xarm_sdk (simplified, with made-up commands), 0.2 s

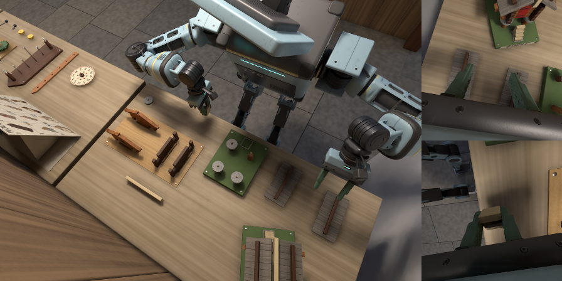R 314 -162 77, -2 21 -98, 100 6 -1, 30. L 462 361 206, 55 0 -84, 0 -100 0, 60. Base. Camera 798 188 969, -37 -26 -89, -49 87 -5
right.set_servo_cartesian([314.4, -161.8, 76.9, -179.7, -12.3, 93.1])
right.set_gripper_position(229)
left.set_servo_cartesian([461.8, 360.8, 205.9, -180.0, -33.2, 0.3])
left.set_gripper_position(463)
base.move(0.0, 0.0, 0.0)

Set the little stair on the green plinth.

right.set_servo_cartesian([315.2, -141.3, 77.9, -179.2, -12.5, 83.5])
right.set_gripper_position(154)
left.set_servo_cartesian([462.1, 360.9, 205.7, -180.0, -33.2, 0.3])
base.move(0.0, 0.1, 0.0)
